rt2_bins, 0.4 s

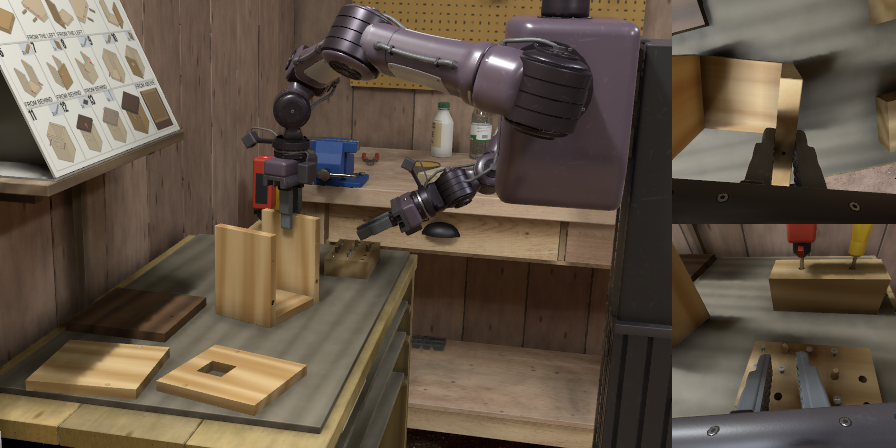R 413 -334 96, 87 17 -47, 20 -98 0, 22. L 512 -128 163, 0 0 -100, -32 -95 0, 15. Base. Camera 81 1446 595, 21 -94 -26, -98 -22 2

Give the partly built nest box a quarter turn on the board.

0 128 128 128 128 128 128 204 105 132 128 127 128 54 254 128 128 128
